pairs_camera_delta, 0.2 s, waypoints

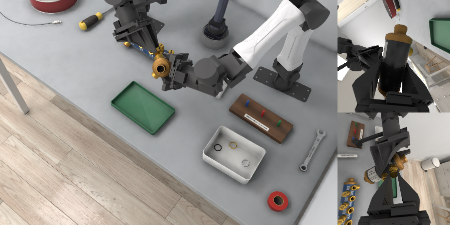R -37 -181 1041, 38 91 20, -45 36 -82, 17. L -14 -144 1091, -86 -35 37, -25 92 31, 52. Camera 1836, 2 -52 -85

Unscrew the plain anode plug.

R: position x=+0 y=-1 z=+1 rotation rx=-12.7 ry=-30.2 rz=-6.5 grip=-10 | L: position x=+0 y=-1 z=+1 rotation rx=-0.1 ry=-0.3 rz=+0.0 grip=-10
